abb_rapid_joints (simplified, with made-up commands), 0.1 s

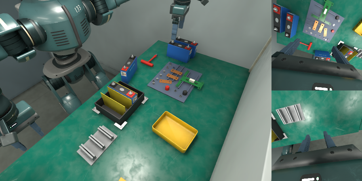R joints 97 75 -86 110 -85 100 -150, 400 -372 991, 0 0 -100, 8 -100 0, 46. L joints 112 58 -94 90 -78 105 -132, 471 337 1071, 0 -1 -100, 25 -97 1, 110. Torso joints 357. Base. Camera 791 -312 1425, -47 49 -73, 76 65 -4
T_ROB_R: MoveAbsJ [97.2,75.4,-85.7,109.8,-84.6,100.1,-149.8], v10, fine, tool0;
T_ROB_R: g_MoveTo 45.9;
T_ROB_L: MoveAbsJ [112.1,57.8,-94.1,89.9,-77.5,104.6,-132.0], v10, fine, tool0;
T_ROB_L: g_MoveTo 110.0;
Set_torso [356.5];
Set_base [0.0,0.0,0.0];

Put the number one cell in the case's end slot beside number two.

T_ROB_R: MoveAbsJ [97.3,75.3,-85.7,109.8,-84.6,100.1,-149.8], v10, fine, tool0;
T_ROB_L: MoveAbsJ [111.7,60.2,-94.6,90.2,-78.6,104.3,-116.0], v150, fine, tool0;
T_ROB_L: g_MoveTo 70.0;
